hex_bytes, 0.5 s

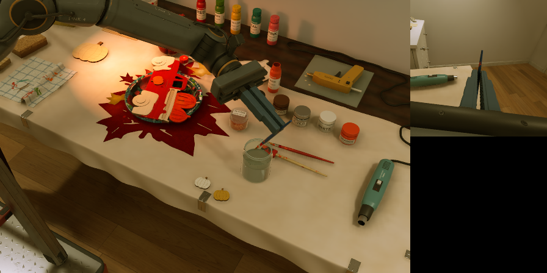R 163 719 711, 57 25 -78, -80 -1 -59, 7. Camera 930, 0 73 69, 100 0 0

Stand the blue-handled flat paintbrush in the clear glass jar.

4C17FC80B80380D803FF7
